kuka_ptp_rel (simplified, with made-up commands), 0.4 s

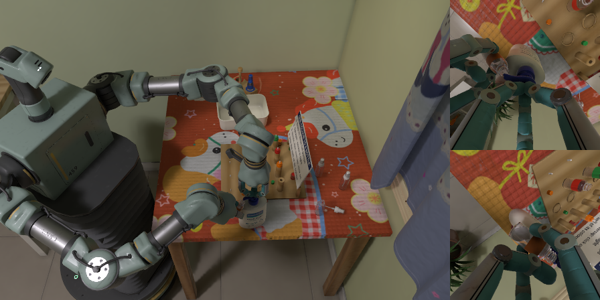R joints 79 7 -69 77 -126 93 157, 558 117 127, 8 49 -87, 45 76 47, 29, tips 0 28 102, 18 5 151, -19 6 152. L joints 101 25 -93 69 -121 117 112, 600 176 183, 1 0 -100, -30 95 0, 0, tips 0 5 146, 4 -4 146, -6 -3 146. Torso joints 250. Base. Camera 836 -369 1102, -33 54 -77, 87 48 -3

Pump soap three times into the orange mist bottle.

R: PTP_REL {A1 -0.22, A2 1.08, A3 0.07, A4 2.16, A5 -0.21, A6 0.27, A7 0.94}
R: GRIP(14.4)
L: PTP_REL {A1 2.55, A2 -0.56, A3 -0.48, A4 -1.08, A5 0.68, A6 2.15, A7 -1.63}
L: GRIP(8.5)
L: SET_thumb({thumb_x 0.0, thumb_y 18.7, thumb_z 9.5})
L: SET_index({index_x 19.6, index_y -11.1, index_z 14.6})
L: SET_middle({middle_x -18.4, middle_y -10.4, middle_z 14.1})
